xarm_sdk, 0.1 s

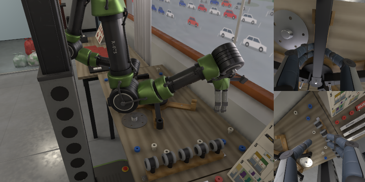R 450 -299 292, 11 0 -99, -50 -87 -6, 40, tips 0 -29 145, 12 28 147, -12 28 146. L 242 201 77, -1 -5 -100, 1 100 -5, 21, tips 0 20 144, 12 -19 146, -12 -18 146. Base. Camera -42 -823 740, 26 83 -50, 95 -32 -3
right.set_servo_cartesian([450.0, -299.1, 292.0, -176.6, -5.5, -30.2])
right.set_gripper_position(267)
right.move_thumb(0.0, -28.7, 145.0)
right.move_index(11.5, 27.8, 146.8)
right.move_middle(-11.5, 28.2, 146.4)
left.set_servo_cartesian([241.6, 201.4, 77.3, -177.0, -0.3, 179.3])
left.set_gripper_position(142)
left.move_thumb(0.0, 19.7, 143.5)
left.move_index(11.5, -18.5, 146.4)
left.move_middle(-11.5, -18.4, 146.0)
base.move(0.0, 0.0, 0.0)

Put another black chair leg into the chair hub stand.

right.set_servo_cartesian([449.8, -299.2, 292.0, -176.6, -5.6, -30.2])
right.set_gripper_position(266)
right.move_thumb(0.0, -28.4, 145.2)
right.move_index(11.5, 28.4, 146.7)
right.move_middle(-11.5, 28.3, 146.3)
left.set_servo_cartesian([241.7, 201.4, 61.1, -177.0, -0.4, 179.3])
left.set_gripper_position(43)
left.move_thumb(0.0, -11.5, 127.5)
left.move_index(11.5, 11.3, 131.5)
left.move_middle(-11.5, 9.4, 132.2)
base.move(0.0, -0.1, 0.0)
